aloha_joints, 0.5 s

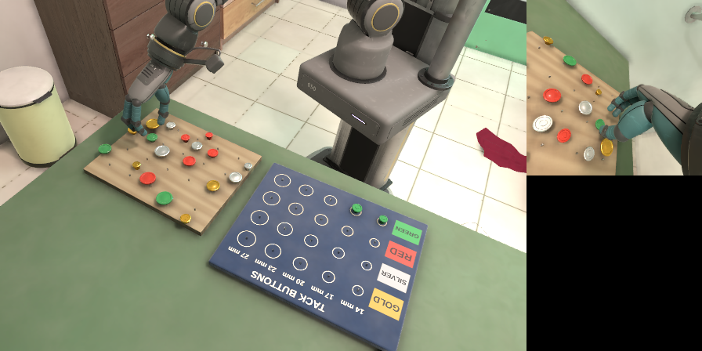R joints 27 34 27 84 -18 26 3, 627 -46 56, 3 0 -100, 100 2 3, 27, tips 13 20 104, 20 59 105, 5 59 105. Torso joints 449. Base. Camera 863 470 553, -48 -45 -75, -74 66 7
[0.471, 0.593, 0.463, 1.473, -0.308, 0.462, 0.047, 0.33, 0.013, 0.020, 0.104, 0.020, 0.059, 0.105, 0.005, 0.059, 0.105, 0.449, 0.000, 0.000, 0.000]

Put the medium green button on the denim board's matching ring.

[0.461, 0.606, 0.443, 1.477, -0.315, 0.442, 0.063, 0.34, 0.012, 0.019, 0.105, 0.020, 0.059, 0.105, 0.005, 0.059, 0.105, 0.449, 0.000, 0.000, 0.000]
